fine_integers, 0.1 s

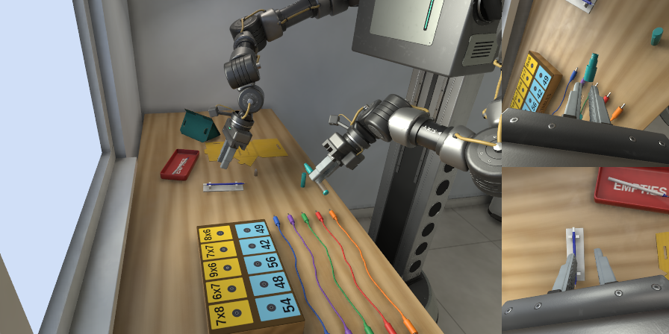R 578 -156 826, 39 -8 -92, -18 -98 1, 30. L 414 84 863, 59 -23 -77, -80 -9 -59, 13. Base. Camera 935 707 1323, -41 -78 -48, -89 45 3
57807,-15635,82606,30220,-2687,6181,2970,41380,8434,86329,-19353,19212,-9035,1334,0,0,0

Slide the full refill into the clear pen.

57162,-13282,82825,29752,-4497,6415,2970,41354,8406,86341,-19354,19213,-9039,35,1,0,-1
